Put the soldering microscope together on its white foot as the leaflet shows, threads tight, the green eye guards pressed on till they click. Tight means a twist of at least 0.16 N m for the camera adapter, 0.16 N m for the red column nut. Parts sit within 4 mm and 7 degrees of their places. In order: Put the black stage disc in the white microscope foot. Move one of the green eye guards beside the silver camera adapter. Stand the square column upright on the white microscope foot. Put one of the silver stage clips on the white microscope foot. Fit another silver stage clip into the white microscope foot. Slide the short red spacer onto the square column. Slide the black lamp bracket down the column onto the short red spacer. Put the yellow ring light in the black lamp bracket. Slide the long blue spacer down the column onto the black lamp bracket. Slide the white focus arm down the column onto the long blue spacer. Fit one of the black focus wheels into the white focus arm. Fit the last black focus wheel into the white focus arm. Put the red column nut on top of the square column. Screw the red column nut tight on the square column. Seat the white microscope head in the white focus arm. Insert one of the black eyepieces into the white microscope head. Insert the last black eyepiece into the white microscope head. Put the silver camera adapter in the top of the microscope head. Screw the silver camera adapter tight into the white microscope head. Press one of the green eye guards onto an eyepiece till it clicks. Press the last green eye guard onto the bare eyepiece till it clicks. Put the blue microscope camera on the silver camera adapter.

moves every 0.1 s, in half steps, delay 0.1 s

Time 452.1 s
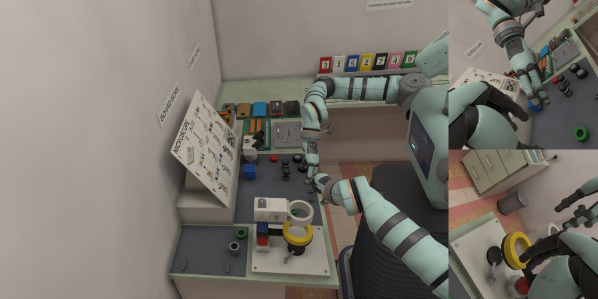C538 R547668421473596503497502400060t513503604i517576605m503576605e585637509 L549657388492596526529527408038t512493606i514425607m504459586e596629294

Lm500463512
Li502496499m501479501
hold
hold
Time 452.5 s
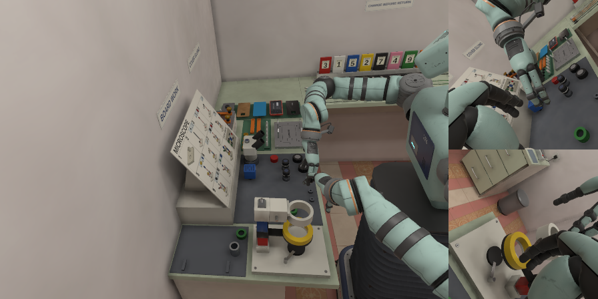C538 R547668421473596503497502400060t513503604i517576605m503576605e585637509 L548657388492596526529527408081t512511603i517411604m503413606e596629294

R485474506493502497500 Lt500494501i500501500m500500499
R464448514486504492500 Lt500488501i500507501m500507499
R451430520483508487500 Lt500486501i500512501m500511500
R443420522480508486500 Lt500494500i500513500m500512500
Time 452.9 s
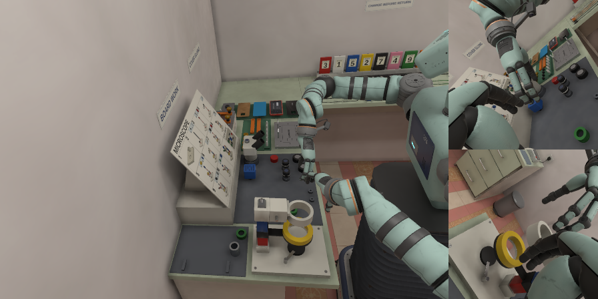C538 R542661422477597497495495400060t513503604i517576605m503576605e584635509 L549657388492596526529527408075t513503604i518415605m504415605e596629294

R439416522479508485500 Lt500495500i500505500m500506500
R438416521479510485500 L503496505498502501500i500504500m500505500
R442418520480510486500 L508490530499506505500t500490500i500505500m500502500
R447426520481508488500 L513482557500510512500t500499500i500502500m500502500
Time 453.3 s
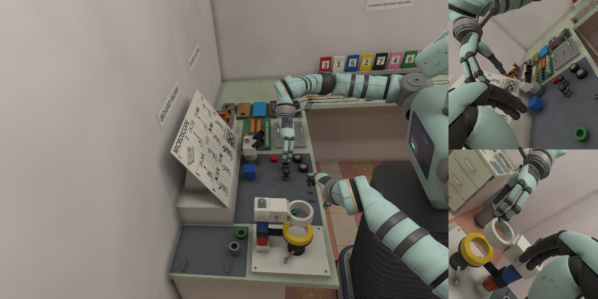C538 R528643426489598483486481403060t513503604i517576605m503576605e582628504 L549657389492596525527527408059t513496604i518425605m504424605e593631295

R459442517486506492500 L518476580499514517500
R472458512490504494500 L520472595497518518500
R488476507 L521470602496520521500
R499492503498502501500 L521474602497520523500
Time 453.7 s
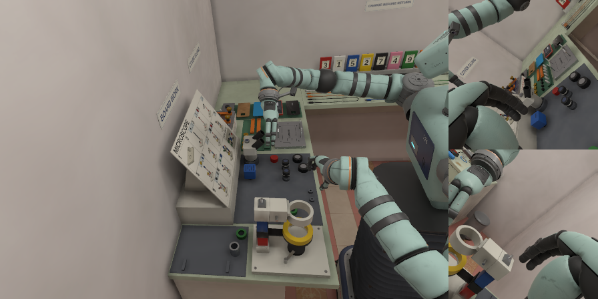C538 R520632429495596473482473405060t513503604i517576605m503576605e581624498 L552652407483595525513527405057t512495604i518426605m504425605e576636308

R504498502 L524486602499520522500
L524498602499520522500
L522516599497522523500
L520536595498522524500
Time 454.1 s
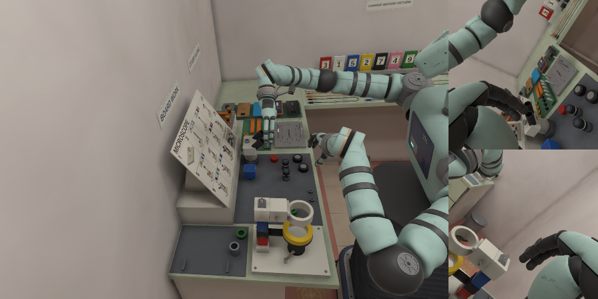C538 R520632429494596473481473406060t513503604i517576605m503576605e581624499 L555651429471592526494525404057t512495604i518426605m504425605e561639329

L518552585498522524500
L517564576497522523500e484566575
L517576567498520520500
L514582562498518520500
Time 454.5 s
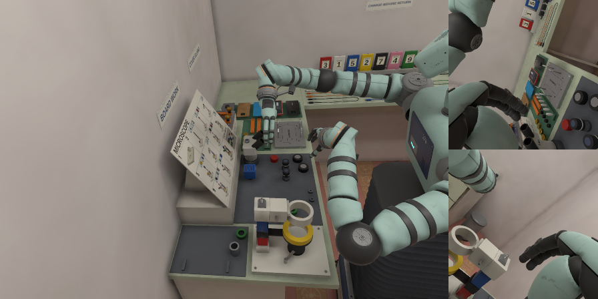C538 R520632429494596473481473406060t513503604i517576605m503576605e581624499 L558663448460587530474520406057t512495604i518426605m504425605e556651346

L514584559498520520500
L514584559498520520500
L513584560498518520500
L511584558498518520500
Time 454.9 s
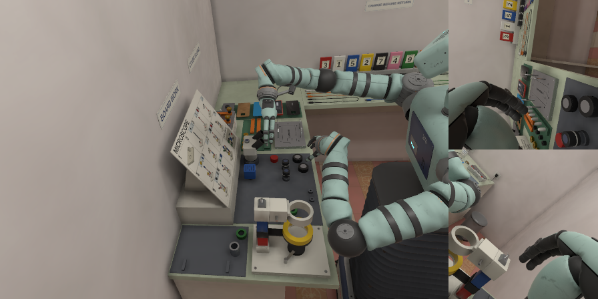C538 R520632429494596473481473406060t513503604i517576605m503576605e581624499 L561681461452581534458513410057t512495604i518426605m504425605e559664358

L513586557498518520500
L513586557498518520500
L513580553498518520500
L509574543498516515500
